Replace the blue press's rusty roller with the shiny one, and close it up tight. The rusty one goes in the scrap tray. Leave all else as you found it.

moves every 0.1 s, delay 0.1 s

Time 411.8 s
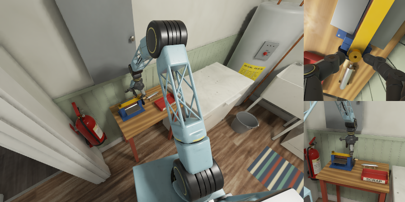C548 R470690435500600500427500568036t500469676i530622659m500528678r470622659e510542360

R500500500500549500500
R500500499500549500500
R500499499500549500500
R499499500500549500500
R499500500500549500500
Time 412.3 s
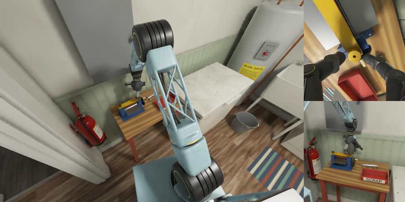C548 R470690435500600500512500599036t500469676i530622659m500528678r470622659e499542354

R500500500500549500500
R500500499500549500500
R499500499500549500500
R499500500499549499500
R500500500499549500500
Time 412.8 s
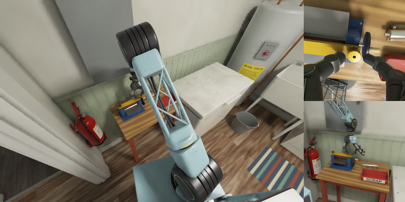C548 R470690435500600500588500548036t500469676i530622659m500528678r470622659e487544349

R500500500500548500500
R500501499500548499500
R499501500500547499500
R499500500500547500500
R501500500500547500500
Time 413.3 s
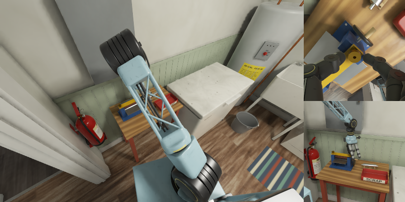C548 R470690435500600500591500459036t500469676i530622659m500528678r470622659e476548344

R500501500500547500500e476513491
R499501500499547500500t500502500i500502498m500498500r500503498
R500500499499546500500t500505500m500495500
R501500500500544499500
R501501500500529499500t500505500i500503497m500495500
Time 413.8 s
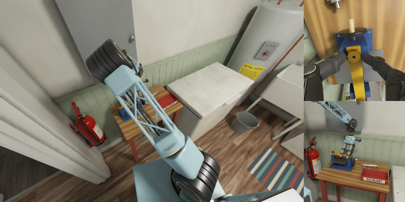C548 R470690435500600500526500403029t500473676i530621660m500525678r470624657e464555340

R499500500500511500500t500502500m500495500
Rt500499500m500495500
Rt500501500m500499500
Rt500506498i500503498m500493497r500497502
Rt500511497i500499501m500487495r500493506
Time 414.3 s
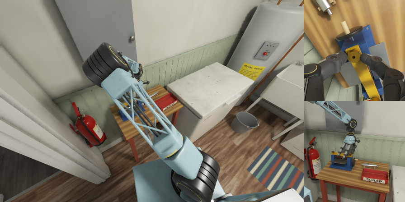C548 R470690435500600500516500401024t500474676i530621660m500521678r470624657e463556339

Rt500513496i500494505m500483493r500492506
R501501500i500492506r500492506
Ri500491507m500483494r500492506
Ri500493505r500492505
Ri500493505r500492505
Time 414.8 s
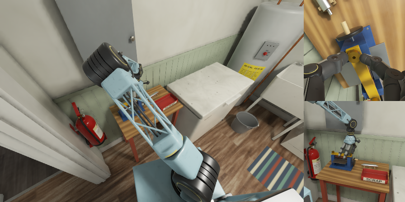C548 R470691435500600500517500401022t500476676i530612668m500521678r470612667e463556339

Ri500496503r500492505
R501500500500493500500i500497502r500492504
R501500500500475500500i500499500r500493504
R501500500500460500500r500493504
R501499501500454500500i500498501
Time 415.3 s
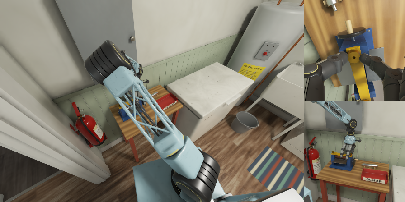C548 R470691435500600500548500412022t500475676i530607671m500520678r470600673e467553341

R501499501500453500500i500495503r500494503
R501499501500453500500
R501499501501452500500
R500499501501452500500
R500499501500453501500
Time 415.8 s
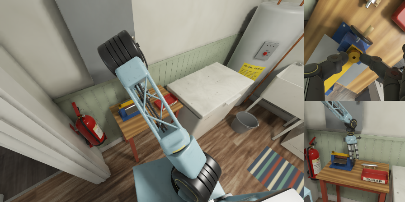C548 R470690435501600500599499485022t500476676i530602673m500521678r470595676e478547346

R500500502500453501500
R500499502500452500500
R500499501501451500500
R500500501500451500500
R500499501500451500500
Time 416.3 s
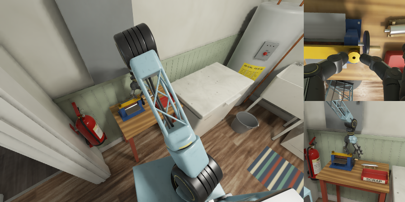C548 R470690435501600500572500569022t500476676i530602674m500521678r470595676e490544351

R500499501500450501500
R500499500500450501500
R500500500500451500500
R500500500500451500500
R500499500500451500500
